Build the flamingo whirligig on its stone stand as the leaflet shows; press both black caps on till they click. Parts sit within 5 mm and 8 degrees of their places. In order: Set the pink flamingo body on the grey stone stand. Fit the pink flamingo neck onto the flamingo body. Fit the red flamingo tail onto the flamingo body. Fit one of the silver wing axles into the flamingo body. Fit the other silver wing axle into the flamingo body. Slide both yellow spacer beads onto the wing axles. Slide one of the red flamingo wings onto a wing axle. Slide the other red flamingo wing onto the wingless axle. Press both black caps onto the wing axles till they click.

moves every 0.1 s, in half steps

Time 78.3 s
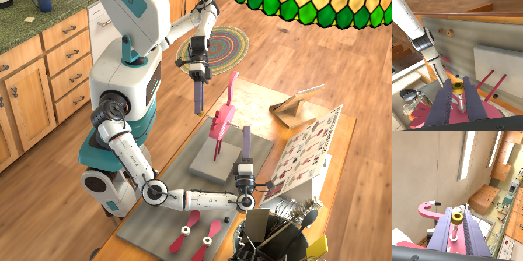C541 R565728517504453588522586545022e487759464 L522730534504566425530571563022e530684660

hold
hold
hold
hold
R498500502 L504500498
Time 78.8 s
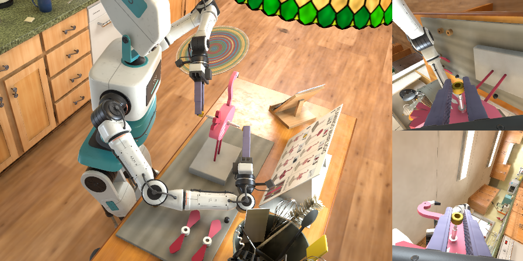C541 R564728517504453588522587545022e487759464 L522730534504566425530571563022e530684660

R493500505500500502500 L508502497502502502500
R489500505e487498488 L510502497
R489500505 L511500495502502502500
R489500505 L509500495
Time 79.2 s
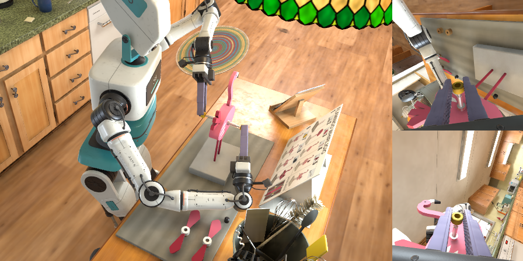C541 R562727518505453588522587545022e484759462 L524730533502567426530571564022e532685659

R489500505 L511500495
R489500505 L511498495
R491500505 L509500495
R489500505 L511500495
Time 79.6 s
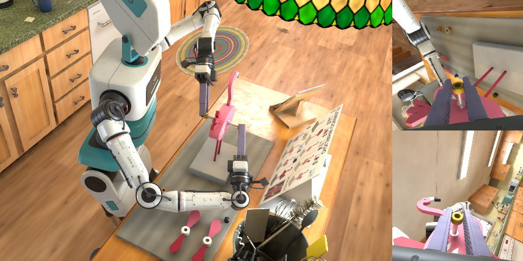C541 R560727519505453588522587545022e482760461 L527730532502567426530571564022e532686658

R489500505 L511500495e498498498
R489500505 L511500495
R490500503 L511498495
R490500503 L510498497
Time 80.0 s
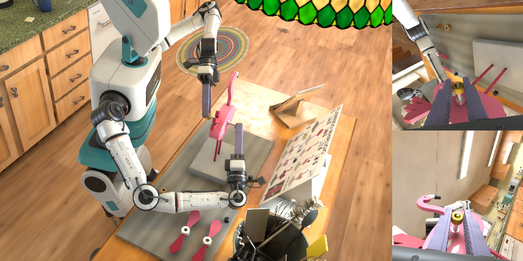C541 R558728520505453588522587545022e480761460 L529730531502567426530571564022e533686657

R489500505 L510500497
R489500507 L511500495
R491500505 L511500495
R490500503 L511500495
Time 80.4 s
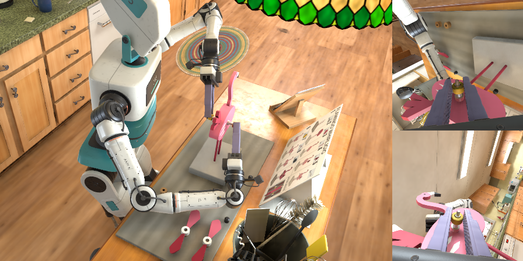C541 R556728522505453588522587545022e478761459 L531730531502567426530571564022e533687656

R489500505 L511500495
R489500505 L511500495
R489500505 L511500495
R489500505 L511500495
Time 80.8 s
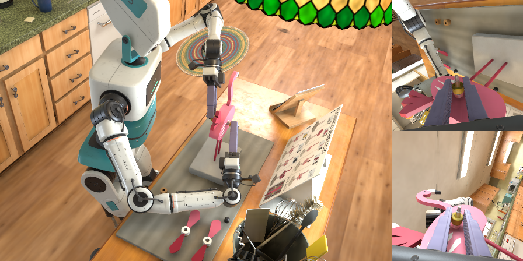C541 R553728523505453588522587545022e475762458 L534730529502567426530571564022e534688655

hold
R498500502
hold
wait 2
R500500500500500500522 L502500500500500500523
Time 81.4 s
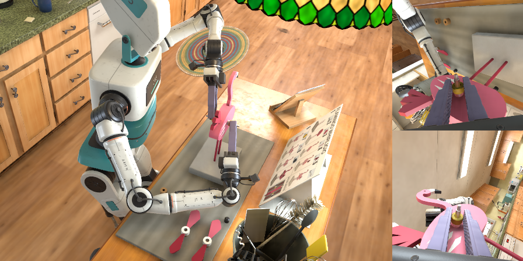C541 R553727523505453588522587545022e475762458 L534730529502567426530571564022e534688655

hold
hold
hold
hold
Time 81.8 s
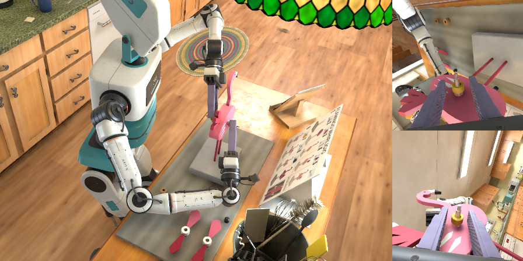C541 R553727523505453588522587545044e475762457 L534730529502567426530571564045e534689655

hold
hold
R498502496 L500496502
R499506488 L499492508
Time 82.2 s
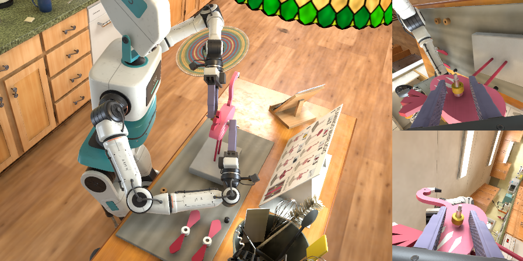C541 R553728523505453588522587545044e474762457 L534729529502567426530571564045e534688655

R501514476494506503500 L498480520
R502522464485516504500 L498470534
R502524464473528507500 L499458548
R504522468462538512500 L497446558e476496550
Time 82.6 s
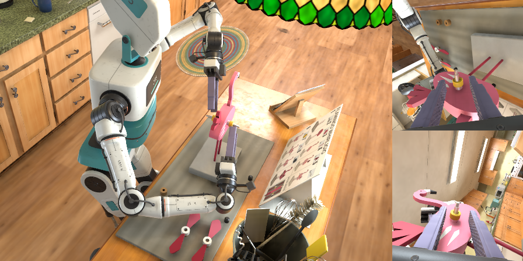C541 R553732516517464592523592532044e467758451 L534723536502567425530571564045e532689661

R503518472456542513500 L498452552e477494542
R503518474454540513500 L498468536
R505520474452538515500 L500486516
R501520472450536514500 L502496504
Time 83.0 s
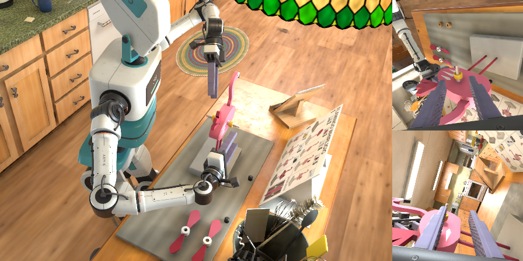C541 R554736510547499588517598492044e448741440 L534716545502567425531571564045e528688668

R496520467450534514500
R494518463448530516514 L500500500
R491516459446526516500
R485518454444522516500
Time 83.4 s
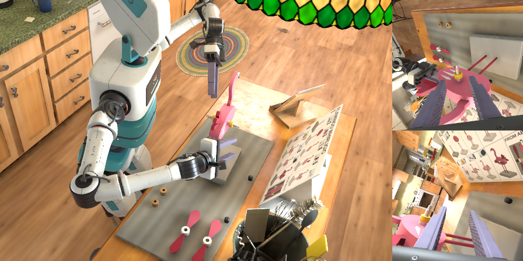C541 R553739504562532572503590457044e438726438 L534715545502567425530571564045e528688668

R478518447442514515500
R473516437440506513500
R468514430441494507500
R460514429446478500500
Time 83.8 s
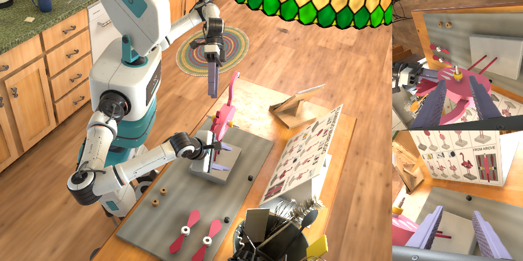C541 R547743490562566542492559420058e438723438 L534715545502567426530571564045e528688668

R456510430457462489500
R455508438470452478500
R458506447483448472500
R463504453490448467500
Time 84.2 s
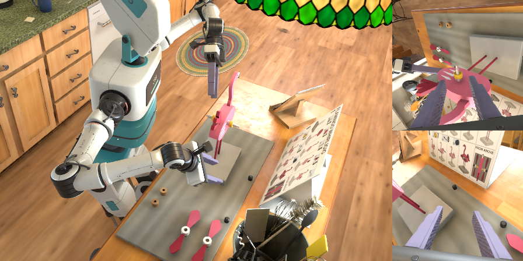C541 R538745477558569543521538410058e425717440 L534715545502567425530571564045e528688668

R467502458496450461500
R466500460501452458500
R464500460505454456500
R463500457507456457500
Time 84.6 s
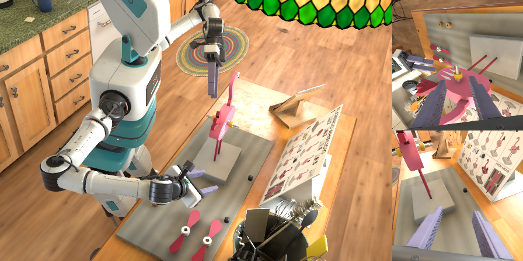C541 R529745467556550566565522428058e419715442 L534715545502567425530571564045e528688668

R456506447509458455500
R445512433511460457500
R443526419510468467500
R446544411506480479500
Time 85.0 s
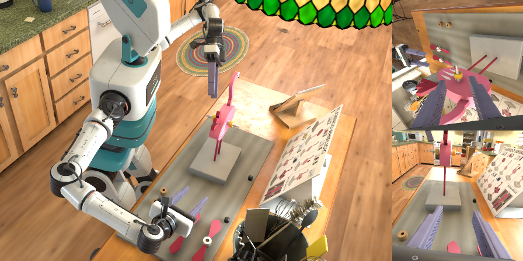C541 R520747454549530582585505448058e426720439 L534715545502567425530571564045e528688668

R465564434503490490500
R490578469
R501566492
R502540500
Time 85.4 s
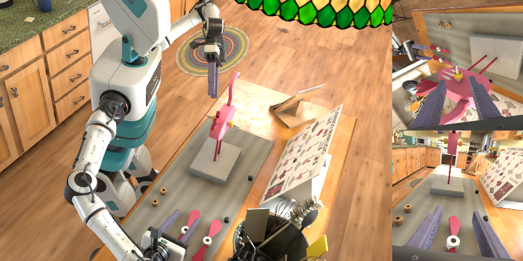C541 R514762442545524586589500453058e434726438 L534715545502567426530571564045e528688668

R500518500
R500508500
R500502500500500500500
hold
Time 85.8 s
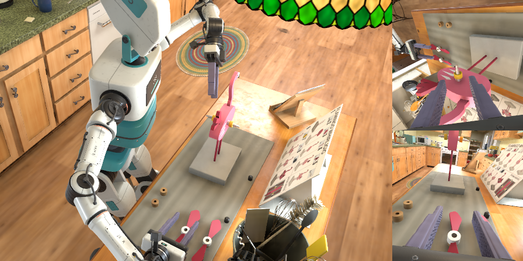C541 R514764442545524586589500454058e435727438 L534715545502567426530571564045e528688668

hold
R500506500
R502514500
R502526500
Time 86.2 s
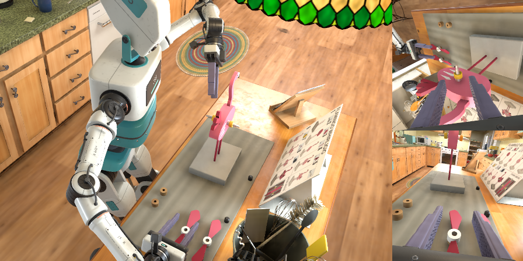C541 R514766442545524586589500454058e436727438 L534715545502567426530571564045e528688668

R502538500
R502542502
R500540500
R500530500
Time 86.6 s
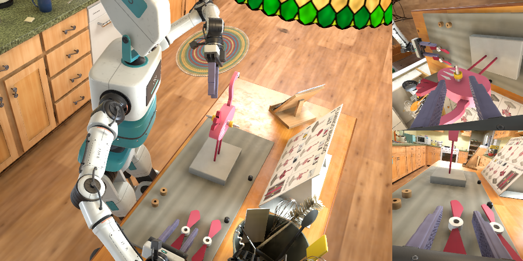C541 R514774443545524586589500454058e439731438 L534715545502567426530571564045e528688668

R500520500
R500510500
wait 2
R500500500500500500460
R500500500500500500460
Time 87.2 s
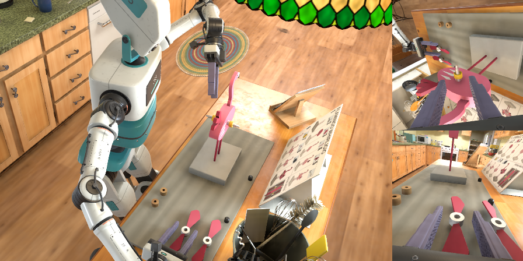C541 R514777443545524586589500454058e440732438 L534715545502567426530571564045e528688668

R500500500500500500460
hold
R500500500500500500460
R500500500500500500469
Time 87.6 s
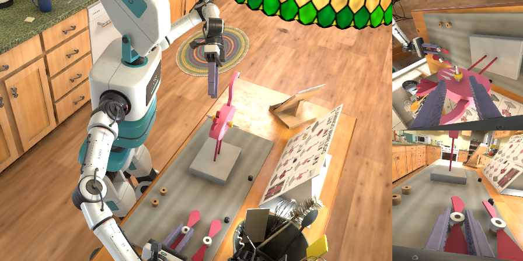C541 R514777443545524586589500454027e440732438 L534715545502567426530571564045e528688668

hold
hold
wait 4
R500492500
R500484500
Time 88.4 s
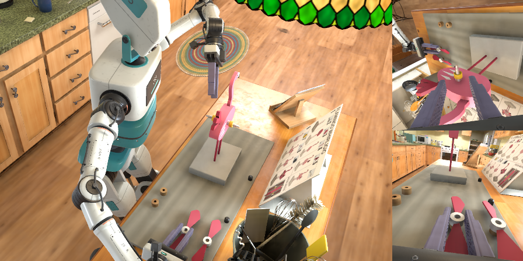C541 R514776443545524586589500454027e439732438 L534715545502567426530571564045e528688668

R500472500
R502458504
R510438517500500502500
R522424535502502502500
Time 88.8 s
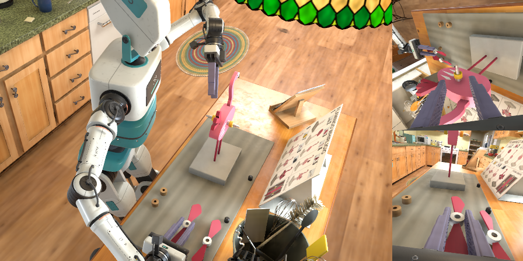C541 R515767444545524586589500454027e435727438 L534715545502567426530571564045e528688668

R537428563503506508500
R546444588506512515500
R547466600511522527500
R541486597518532538500e449470510
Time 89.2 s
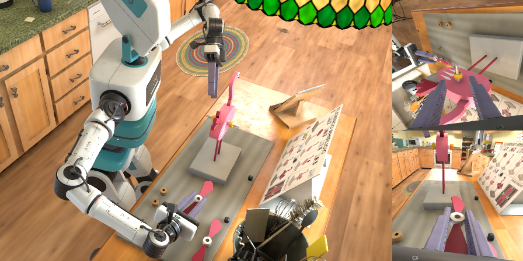C541 R524755461549527583583513446027e426720439 L534715545502567426530571564045e528688668

R536502587523536545500e458478511
R536506573525538543500e471484509
R543504563529538542500
R552496558534536540500
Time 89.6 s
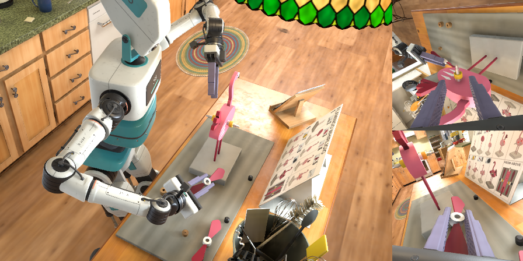C541 R533755478562530573556548432027e419716441 L534715545502567426530571564045e528688668

R558488553540534537500
R563478551544532533500
R567470550551526526500
R567464552556516519500
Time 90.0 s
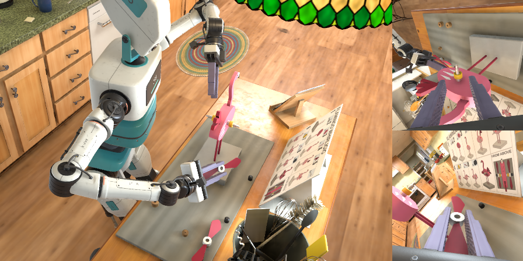C541 R546750490570524567526579445027e425719440 L534715545502567426530571564045e528688668

R563460551561504511500
R557456549560492505500
R547458546557478498500
R537460543553470492500
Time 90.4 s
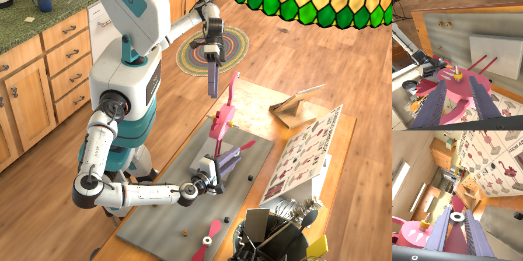C541 R558741501565496576523596486027e442730438 L534715545502567426530571564045e528688668

R528464537549462492500
R520464535543456491500
R514468534537452490500
R512470536531450490500
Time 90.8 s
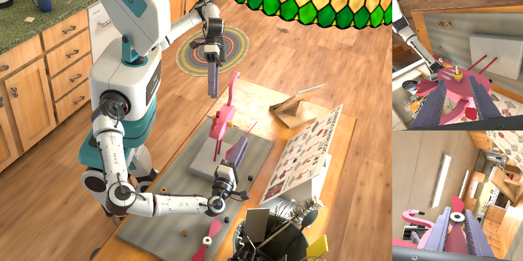C541 R563734508541468585527594522027e465744445 L534715545502567426530571564045e528688668

R510470537525456491500
R510470539517468494500
R507480529508482497500
R502490518
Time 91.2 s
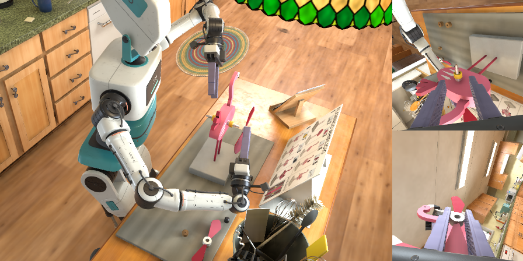C541 R565728516512452587522586545027e483748455 L534715545502567426530571564045e528688668

hold
R500498502
hold
hold
hold
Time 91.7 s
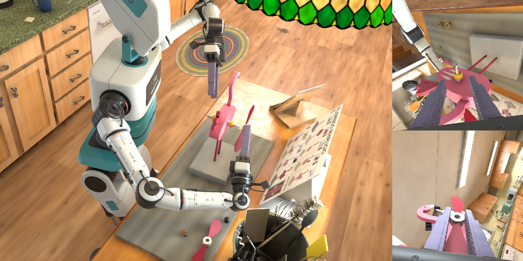C541 R565727518512452587522586545027e483748455 L534715545502567426530571564045e528688668

R496500502
R492500503
R490500503500502502500
R489500505
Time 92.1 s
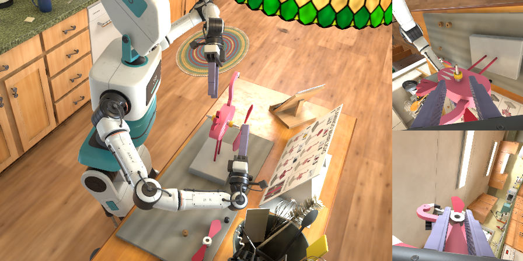C541 R563727518513452587522587545027e481748454 L534715545502567426530571564045e528688668

R489502505
R489502505
R489500505
R491500505
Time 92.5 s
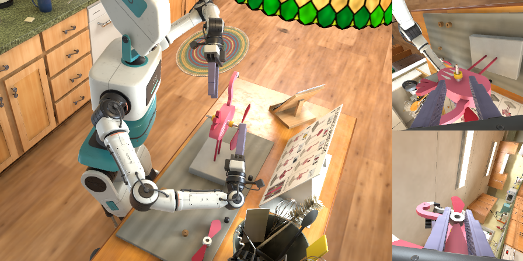C541 R561727519513452587522587545027e478749452 L534715545502567426530571564045e528688668

R489500505
R489500505
R489500505
R489500505
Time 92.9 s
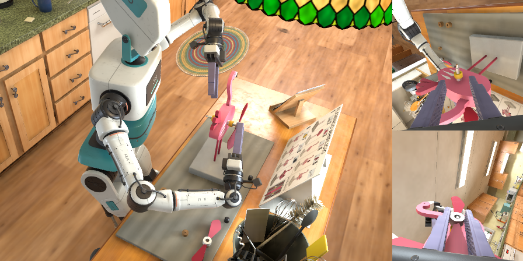C541 R559727520513452587522587545027e476749451 L534715545502567426530571564045e528688668

R489500505
R489500505
R489500505e495492493
hold
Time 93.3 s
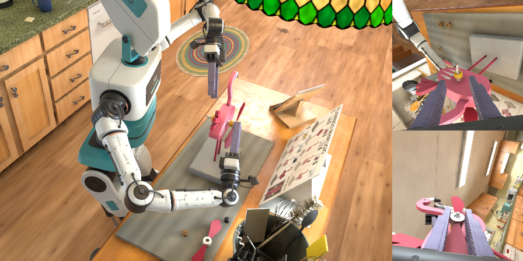C541 R557727521513452587522587545027e475748450 L534715545502567426530571564045e528688668

hold
R500500500
hold
hold
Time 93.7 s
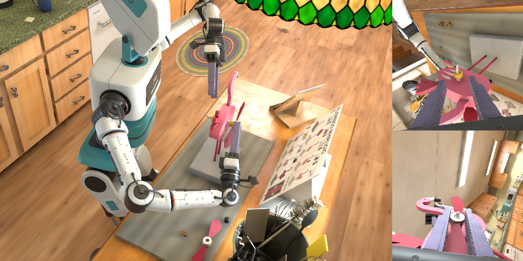C541 R557727521513452587522587545027e474748450 L534715545502567426530571564045e528688668

hold
R500500500489500505500
R500502500477500509500
R500502502470500513500
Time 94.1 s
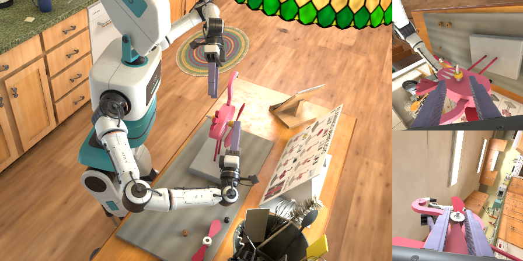C541 R557727521515462591518592535027e473744448 L534715545502567426530571564045e528688668

R500502502468500514500
R500502502466498516500
R500502500466500516500
R502502500470500513500
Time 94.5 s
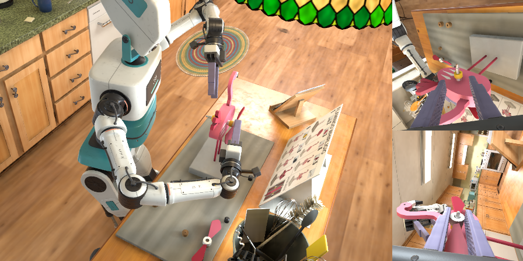C541 R557728522518488598506599511027e470735444 L534715545502567426530571564045e528688668

R500502500475500511500
R500500500483500508500
R500500500489500505523
hold
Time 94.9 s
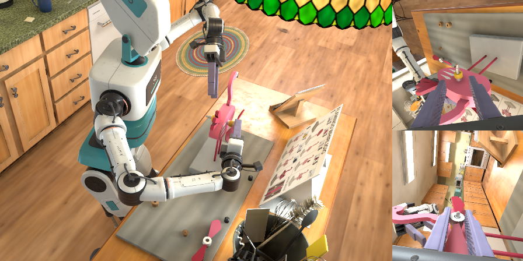C541 R557728522518500598501600499027e470730443 L534715545502567426530571564045e528688668

R500500500498500502500
hold
hold
hold
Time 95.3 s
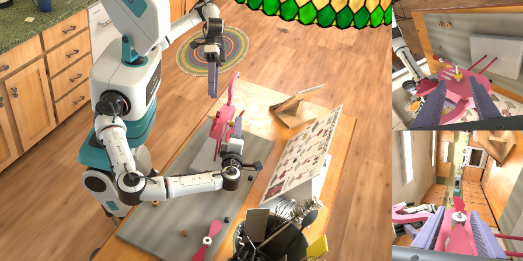C541 R557728522518501598501600499050e470729443 L534715545502567426530571564045e528688668

R502500498502502498500
R513500493504508496500
R524500487509514495500
R532500482511520493500
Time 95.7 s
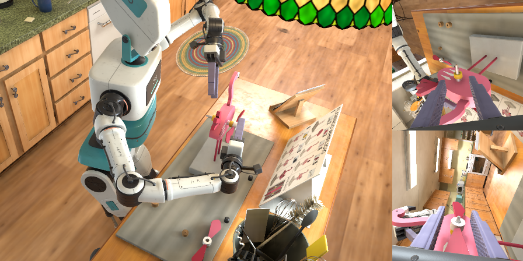C541 R560728520525496597504600503050e469731443 L534715545502567426530571564045e528688668

R532502482511522493500
R521500488508514497500
hold
hold
hold
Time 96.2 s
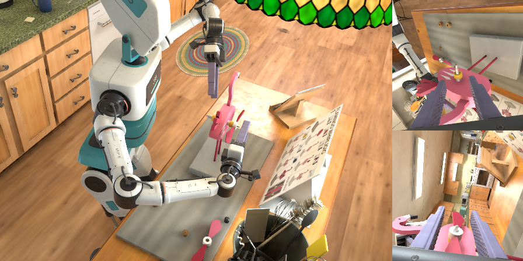C541 R564728518533491594506600508050e467733443 L534715545502567426530571564045e528688668

hold
hold
R495498489500502496500 L500484500
R489494475503504492500 L500462500
R480490460508512481500 L500430500
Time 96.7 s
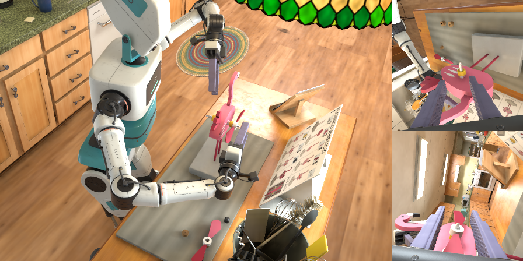C541 R562727514535488593511599509050e465733442 L534710545502567425530571564045e528687667

R477488451512522469500 L500404500
R475490451513530459500 L498392500e485456472
R473492451513534453500e439512491 L498394498
R472496446509540453500 L500420498
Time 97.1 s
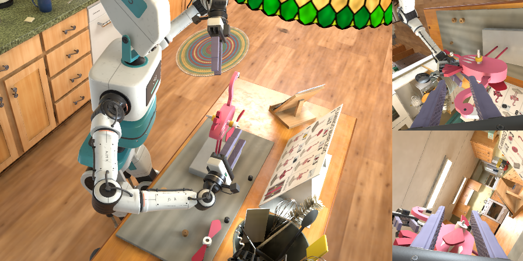C541 R557725503549466581543590511050e452736440 L534687545502567426531571564045e525678662

R470500442505544454508 L500452500
R465508438497546457500 L502478500
R460514431488548460500
R455522420476546467500 L500500500
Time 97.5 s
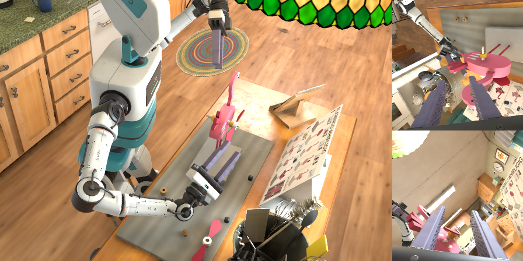C541 R550727491560454565566574492050e438734439 L534683545502567426530571564045e525676659

R453530414465542476500
R457536415453534487500
R463542415446524496500
R467544418439514501500
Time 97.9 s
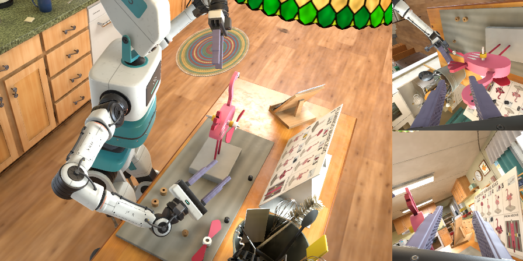C541 R540736470573471562566554448058e427720439 L534683545502567425530571564045e525676659

R472544424437506505500
R478540429439498507500
R484540432439494509500
R485542434439490509500
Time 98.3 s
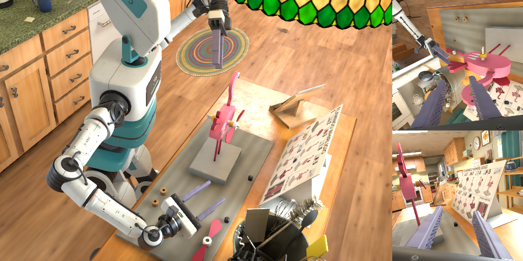C541 R535745454572506569565527429058e424713440 L534683545502567425530571564045e525676659

R485544434441484509500
R487552424443482510500
R490562414445482510500
R494568429461486508500
